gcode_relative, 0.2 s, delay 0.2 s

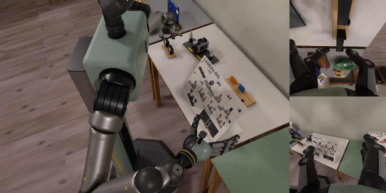R 418 -239 1309, 55 80 -23, 82 -57 0, 126, tips 0 -75 145, 23 74 147, 0 74 147, -23 74 147. L 127 764 883, -15 31 -94, -90 -43 0, 43, tips 0 31 145, 23 -102 129, 0 -30 147, -23 -102 129. Base. Camera 329 -685 2082, -18 58 -79, 98 16 -11

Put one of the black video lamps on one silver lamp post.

T1 G91 G1 X-0.3 Y0.0 Z0.1
T2 G91 G1 X-0.7 Y-0.4 Z-6.9 A0.0 B0.0 C0.0 S33.1
T2 M100 (thumb) 0.0 3.2 1.8
T2 M100 (index) 0.0 -3.0 -2.0
T2 M100 (middle) 0.0 -5.2 2.5
T2 M100 (ring) 0.0 -3.0 -2.0
